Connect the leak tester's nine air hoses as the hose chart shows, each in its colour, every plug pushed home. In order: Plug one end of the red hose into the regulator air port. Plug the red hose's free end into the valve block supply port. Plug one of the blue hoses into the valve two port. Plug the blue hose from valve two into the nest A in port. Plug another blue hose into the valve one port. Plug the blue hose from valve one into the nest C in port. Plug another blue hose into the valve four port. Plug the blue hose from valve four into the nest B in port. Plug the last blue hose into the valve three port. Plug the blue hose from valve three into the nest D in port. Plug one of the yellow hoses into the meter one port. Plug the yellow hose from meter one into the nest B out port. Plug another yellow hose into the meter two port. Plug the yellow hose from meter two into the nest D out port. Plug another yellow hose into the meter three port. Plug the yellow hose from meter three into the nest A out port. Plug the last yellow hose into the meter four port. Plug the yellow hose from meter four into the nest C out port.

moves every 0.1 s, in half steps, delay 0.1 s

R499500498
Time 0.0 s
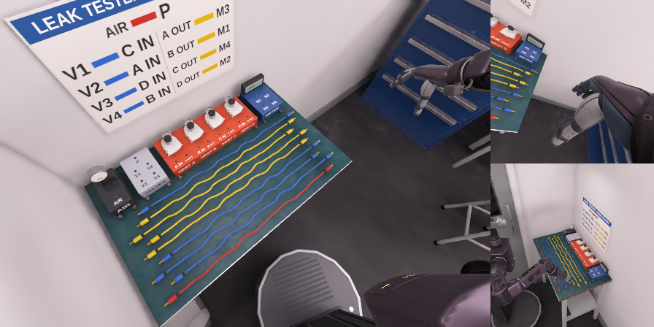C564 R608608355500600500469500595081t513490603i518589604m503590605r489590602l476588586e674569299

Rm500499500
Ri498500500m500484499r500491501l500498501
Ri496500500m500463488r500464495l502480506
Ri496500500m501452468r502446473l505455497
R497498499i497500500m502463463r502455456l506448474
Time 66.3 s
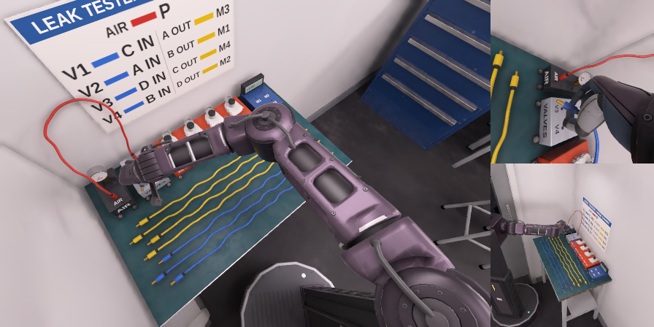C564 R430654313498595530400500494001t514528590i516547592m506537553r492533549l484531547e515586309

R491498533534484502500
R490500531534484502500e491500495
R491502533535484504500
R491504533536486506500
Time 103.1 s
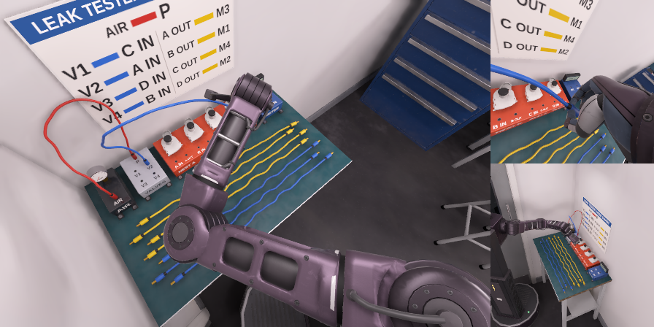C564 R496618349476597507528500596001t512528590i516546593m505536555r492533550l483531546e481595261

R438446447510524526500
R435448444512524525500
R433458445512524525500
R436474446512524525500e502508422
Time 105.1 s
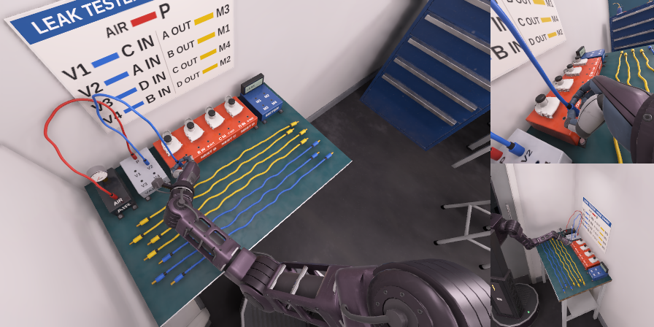C564 R452661331439550562571500570001t512528590i516546593m505536555r492533550l483531546e515636247

hold
hold
hold
R502496499
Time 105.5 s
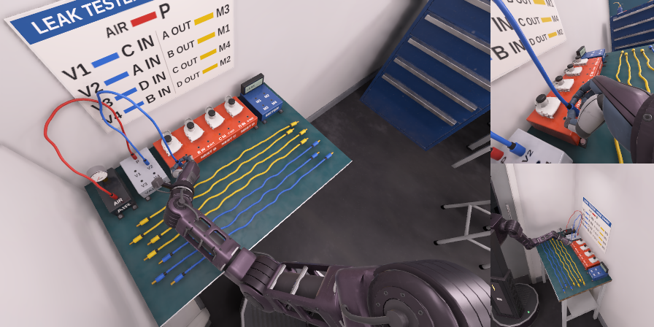C564 R452660331439550561571500570001t512528590i516546593m505536555r492533550l483531546e515636247

hold
R504498498
hold
hold
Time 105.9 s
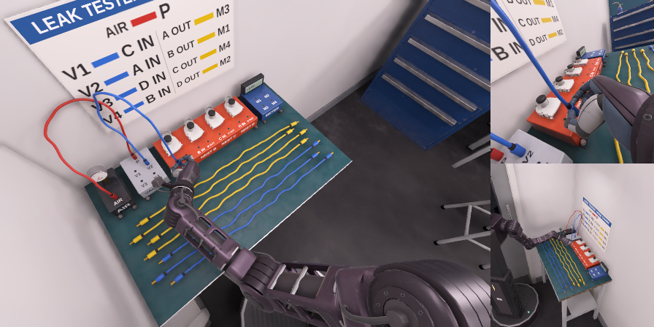C564 R452660331439550561571500570001t512528590i516546593m505536555r492533550l483531546e515636247

hold
R493500508498502505500
R483502516493502510500
R479502521492502512500
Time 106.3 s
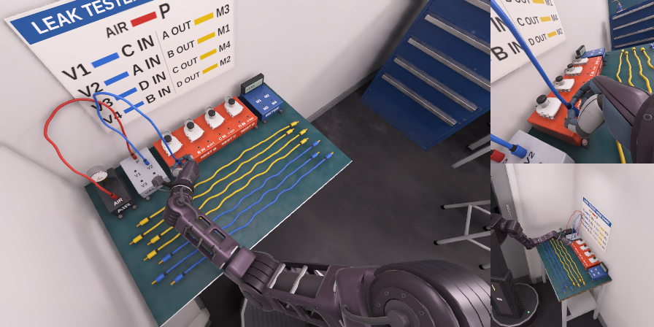C564 R451660332438549561572503570001t512528590i516546593m505536555r492533550l483531546e515636247

R481502520492500512500
R481500520492500512500
R484502518492502512500
R490502511
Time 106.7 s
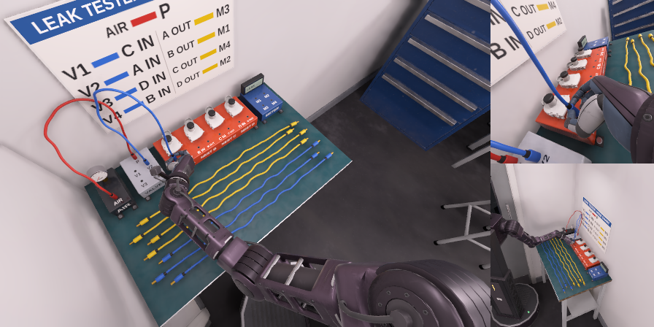C564 R446661337434547559571513569001t512528590i516546593m505536555r492533550l483531546e511633252

R496506502
R501510497
R501512497
R502508499
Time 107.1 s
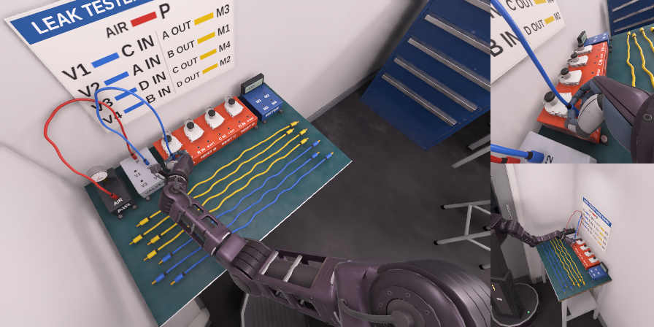C564 R445663338434546559572516568001t512528590i516546593m505536555r492533550l483531546e509632254

R502506499
hold
hold
hold
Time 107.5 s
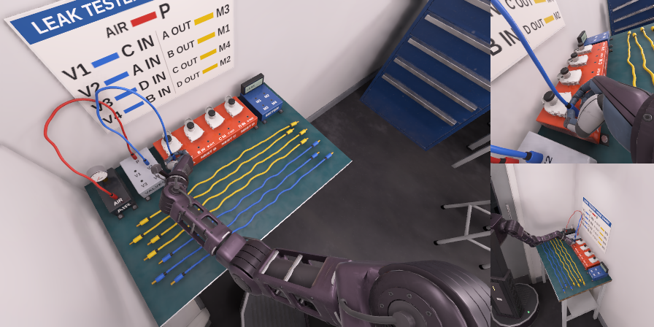C564 R445663338434546559572516568001t513528590i516546593m505536555r492533550l483531546e509632255

hold
R504506494
R506506493
R507508492
